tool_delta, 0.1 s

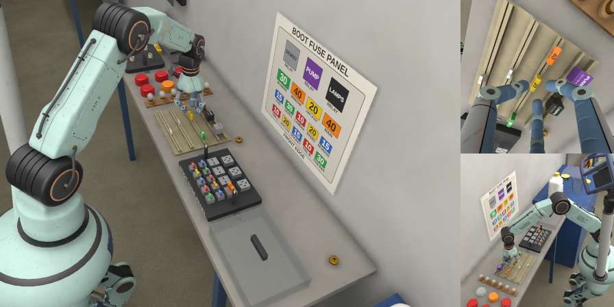R -88 804 1082, 1 100 0, 90 -1 43, 31, tips 0 -23 146, 20 12 146, -20 12 146. Base. Camera 1753, 5 69 72, 100 -7 0

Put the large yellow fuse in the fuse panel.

R500500503500500500499t500500500i500500500m500500500 B500500500
